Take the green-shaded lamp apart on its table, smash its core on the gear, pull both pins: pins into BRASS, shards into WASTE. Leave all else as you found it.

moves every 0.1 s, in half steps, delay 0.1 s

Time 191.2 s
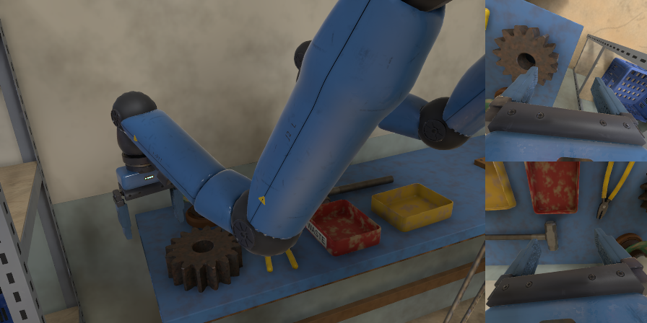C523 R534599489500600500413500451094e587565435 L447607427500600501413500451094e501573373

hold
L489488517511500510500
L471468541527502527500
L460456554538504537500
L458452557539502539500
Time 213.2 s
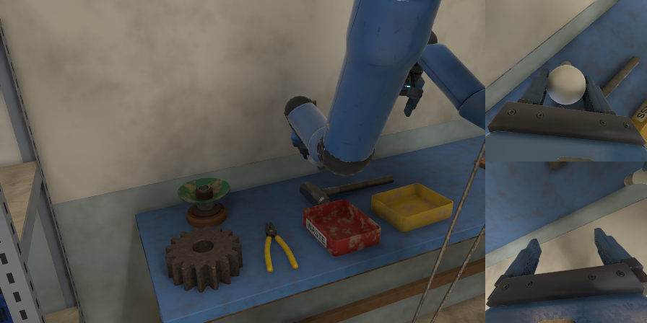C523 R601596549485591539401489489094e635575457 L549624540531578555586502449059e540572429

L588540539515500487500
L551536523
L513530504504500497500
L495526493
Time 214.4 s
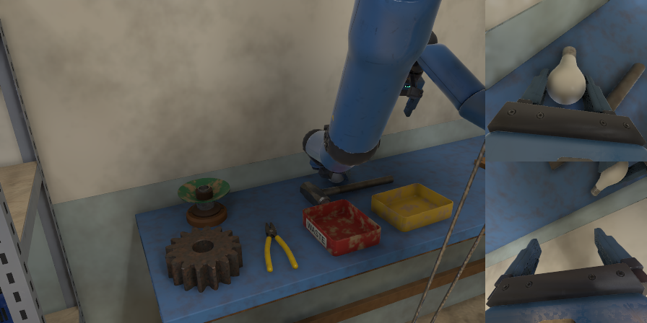C523 R601596549485591539401489489094e635575457 L562641543537570561586500448059e544569433

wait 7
L502498501500500500517
hold
L500500500
hold
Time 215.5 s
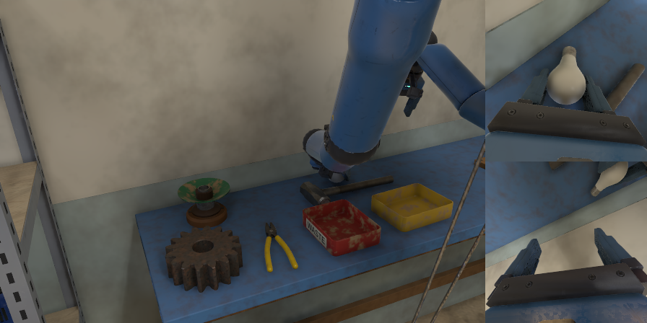C523 R601596549485591539401489489094e635575457 L562641543537570561586500448059e544569434

hold
hold
hold
hold
L500470500
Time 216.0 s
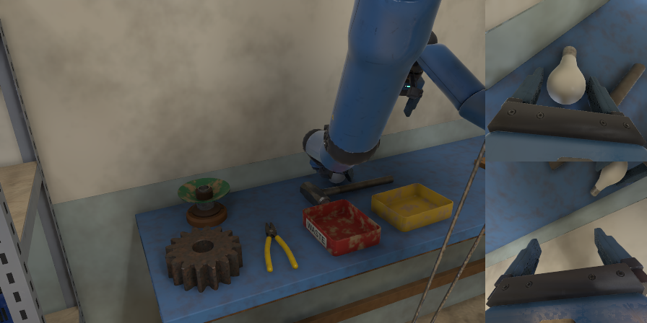C523 R601596549485591539401489489094e635575457 L562641543537570561586500448076e544569434

L500438500
L501428498
L496434496502504505497
L475452488509530527500
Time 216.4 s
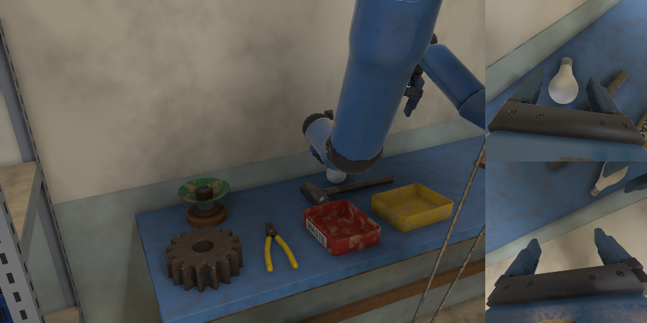C523 R601596549485591539401489489094e635575457 L561628543536570561585501448076e544572429

L450470480517558551500
L435484474521572562500
L432494471520576563497
L432496471517578560500
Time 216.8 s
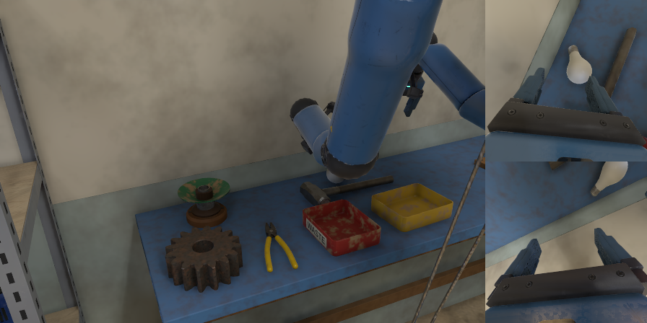C523 R601596549485591539401489489094e635575457 L550622538533577555548537420070e542573427

L430496470516578557497
L432496471517580555500
L433496469515582555497
L430496470512584553500
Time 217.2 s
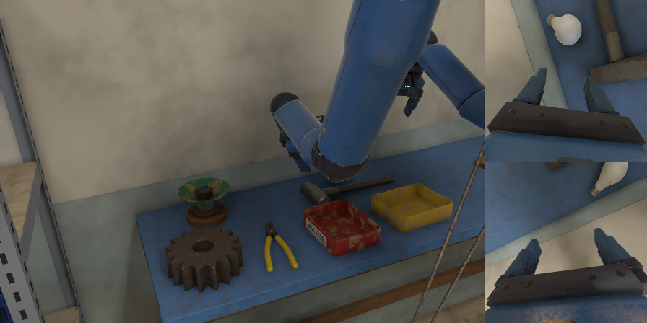C523 R601596549485591539401489489094e635575457 L535621531528584547475554419064e537573426

L430496470511586550497
L432494471510588547500
L432494471509588545500
L432496471508588542500
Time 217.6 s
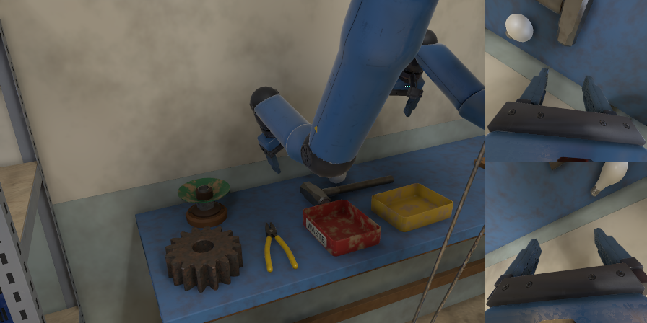C523 R601596549485591539401489489094e635575457 L519620525523590537415537463061e533572427

L431496468506590541500
L433494469506592538500
L432494471503592535500
L432496471502592532500
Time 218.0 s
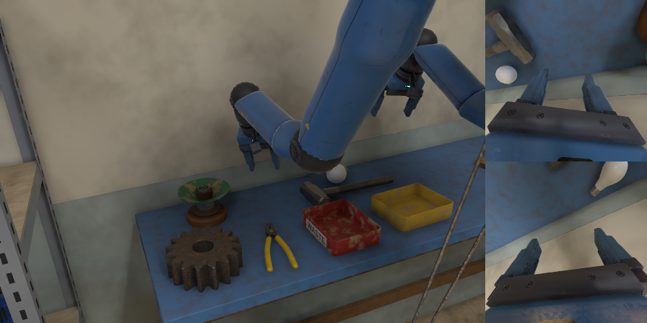C523 R601596549485591539401489489094e635575457 L504619518517595528405508530061e527570429

L432494471500592531500
L433494469499594529500
L435494470498594526500
L435494470497594523500
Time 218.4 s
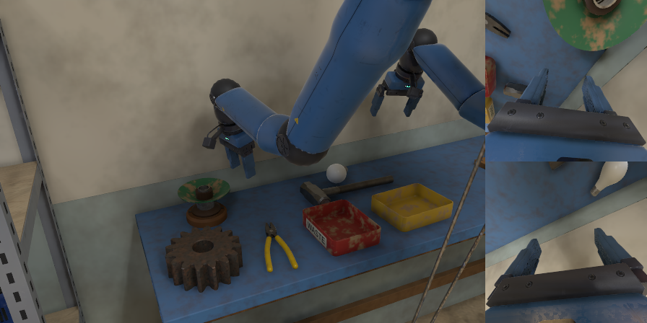C523 R601596549485591539401489489094e635575457 L488618511511598518449490585061e522567431

L432494471496594521500
L433494469493594519500
L435494470492596516500
L435502473491596513500
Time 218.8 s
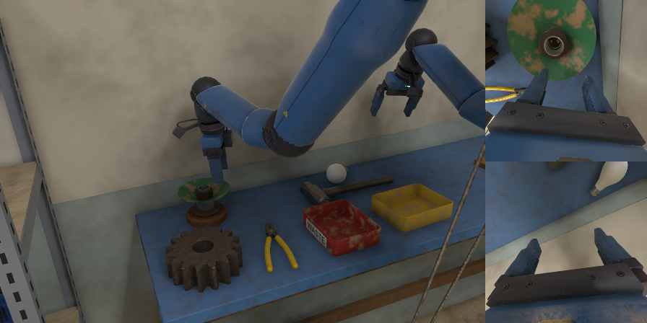C523 R601596549485591539401489489094e635575457 L473617504505600508521492597061e516563433

L441510475490590511500
L466508483492556507500
L491502496
hold
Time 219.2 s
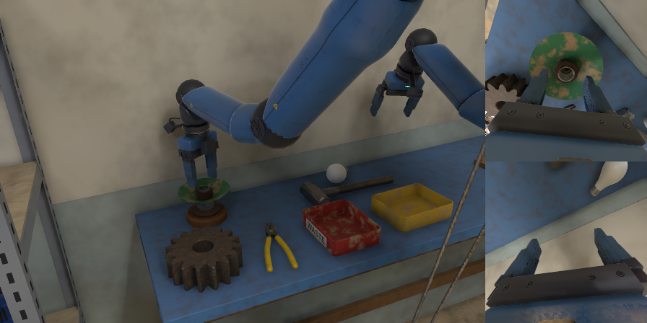C523 R601596549485591539401489489094e635575457 L463619500500600500567500574061e510559435

hold
L503524499
L503548499
L502542501
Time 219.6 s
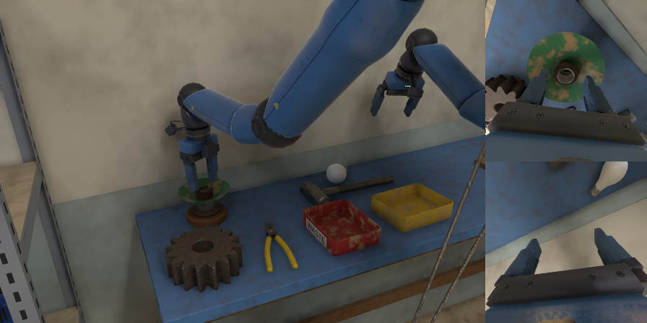C523 R601596549485591539401489489094e635575457 L464623500500600500567500574061e510559435

L500522500
L500508500
hold
hold
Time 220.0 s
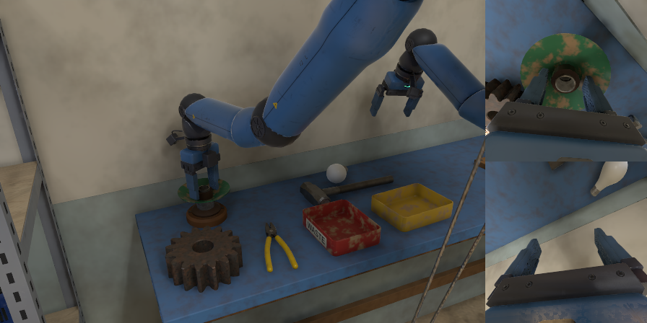C523 R601596549485591539401489489094e635575457 L464627500500600500567500574061e510559436

L500498500500502500460
L500500500500502500460
L500500500500500500460
hold
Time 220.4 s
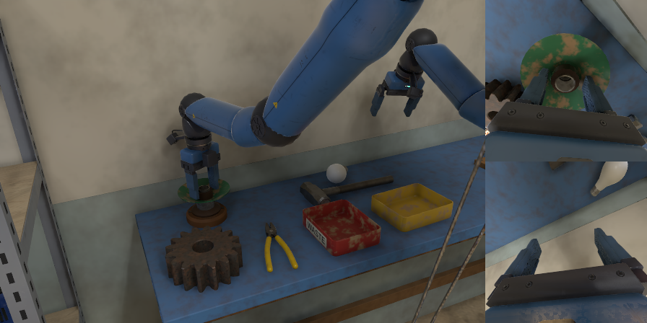C523 R601596549485591539401489489094e635575457 L464627500500600500568500574060e510558436

L501498498500500500460
L501498498500500500490
L500498500500500500490
L500498500500500500490
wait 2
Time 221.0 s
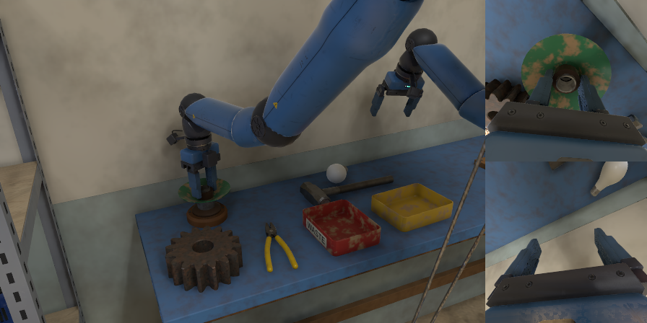C523 R601596549485591539401489489094e635575457 L464627500500600500567500574045e510559436

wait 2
L500502500
L500506500502492501500
L500508500502454501500
L501508498500416500500
L501508498498398499500
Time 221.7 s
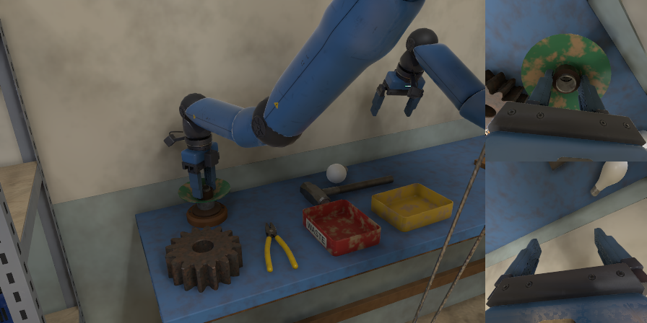C523 R601596549485591540401489489094e635575457 L464627500499600501548500588045e510559436

L501508498500394500500
L501508498500394500500
L501508498500396500500
L501508498501396498500
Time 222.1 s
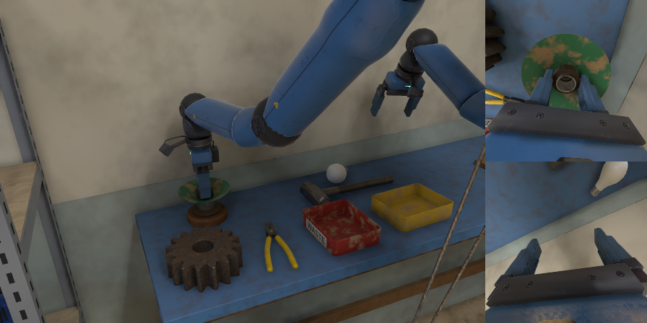C523 R601596549485591539401489489094e635575457 L464627500499600500470500596045e510559436

L500508500501394498500
L500508500500394500500
L501508498500394500500
L501508498500396500500
